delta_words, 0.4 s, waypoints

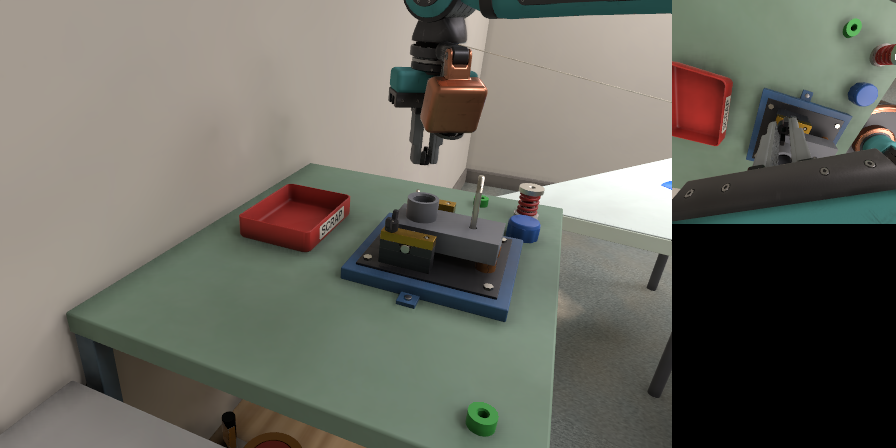R 138 212 693, 0 100 0, 99 0 12, 15. Camera 1190, 2 43 90, 100 -4 0

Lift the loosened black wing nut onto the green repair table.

R right 20 down 50 away 54 cw 52 close 7
